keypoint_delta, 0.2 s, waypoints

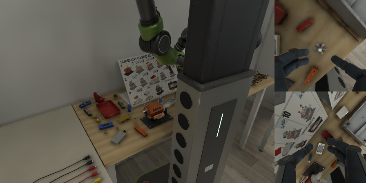R 236 470 1078, 5 100 2, 97 -4 -25, 34, tips 0 -26 146, 12 25 147, -12 25 147. L 339 598 915, 0 100 0, 90 0 -43, 48, tips 0 33 130, 12 -32 131, -12 -32 131. Base. Camera 1421, -1 50 87, 100 3 0

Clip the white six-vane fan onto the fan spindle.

R500500500504500499495500501t500500500i500500500m500500500 L499511499504501499496501503t500500500i500500500m500500500 B500500500
